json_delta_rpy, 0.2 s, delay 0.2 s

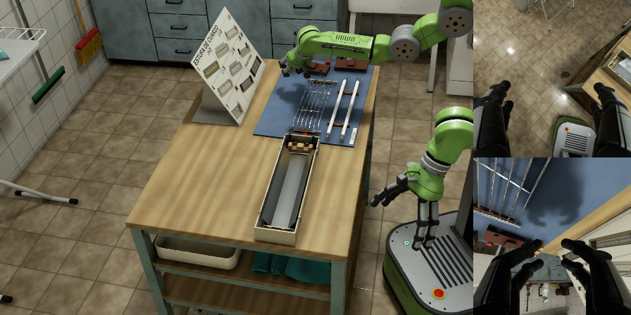R 460 -568 107, 9 -61 -78, 99 11 3, 29, tips 18 -23 147, 18 22 147, -18 23 147, -18 -23 147. L 504 399 274, 43 8 -90, 21 -98 1, 126, tips 18 74 147, 18 -74 147, -18 -74 147, -18 74 147. Base. Camera 973 1167 1246, -11 -75 -65, -97 23 -10

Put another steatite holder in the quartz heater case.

{"right": {"position": {"x": -12.0, "y": -44.8, "z": 0.2}, "rotation": {"roll": -1.7, "pitch": -1.1, "yaw": -6.9}, "grip": 0.24}}
